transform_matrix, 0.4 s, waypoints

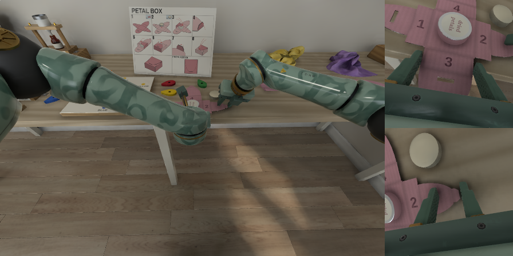R 688 -143 20, 44 17 -88, 0 -98 -19, 35. L 612 -9 16, 77 -4 -63, 0 -100 7, 84. Base. Head -1 48. Camera 236 -2 379, 67 -1 -75, -2 -100 0
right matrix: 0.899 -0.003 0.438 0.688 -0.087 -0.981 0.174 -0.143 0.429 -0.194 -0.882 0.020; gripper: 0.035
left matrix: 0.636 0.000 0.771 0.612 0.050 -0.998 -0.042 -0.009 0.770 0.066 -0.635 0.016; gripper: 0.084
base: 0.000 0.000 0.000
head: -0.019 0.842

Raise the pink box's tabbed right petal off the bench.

right matrix: 0.900 -0.003 0.435 0.688 -0.014 -1.000 0.020 -0.130 0.435 -0.024 -0.900 0.015; gripper: 0.034
left matrix: 0.636 -0.001 0.771 0.613 0.050 -0.998 -0.043 -0.008 0.770 0.066 -0.635 0.016; gripper: 0.075
head: -0.017 0.841
